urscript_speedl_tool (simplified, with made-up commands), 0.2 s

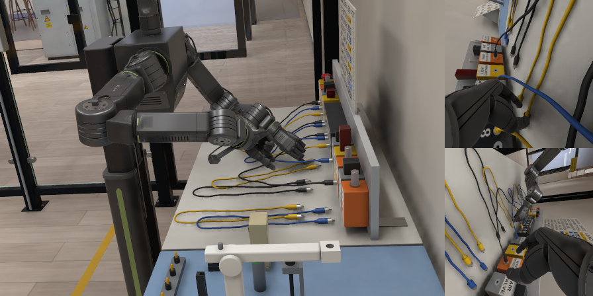R 72 550 1226, 64 76 -4, 11 -3 99, 20, tips 13 17 105, 13 62 106, 5 37 62, -8 34 55, -18 32 50. L 186 698 1557, 61 77 19, -32 3 95, 11, tips 12 -23 104, 13 -56 105, 5 -37 62, -9 -34 56, -18 -33 50. Base. Camera 721, -4 38 93, 100 10 0

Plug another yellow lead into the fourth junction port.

right: speedl(in_tool([0.000, 0.000, 0.000, 0.00, 0.00, 0.00]), a=5)
right: rq_move(193)
right: set_thumb([0.000, 0.000, 0.000])
right: set_index([0.000, 0.000, 0.000])
right: set_middle([0.000, 0.000, 0.000])
right: set_ring([0.000, 0.000, 0.000])
right: set_little([0.000, 0.000, 0.000])
left: speedl(in_tool([0.008, 0.000, 0.012, 0.00, 0.00, 0.00]), a=5)
left: rq_move(225)
left: set_thumb([0.002, -0.014, -0.002])
left: set_index([0.001, 0.013, 0.000])
left: set_middle([0.000, 0.000, 0.000])
left: set_ring([0.000, 0.000, 0.000])
left: set_little([0.000, 0.000, 0.000])
set_base([0.000, 0.000, 0.00])
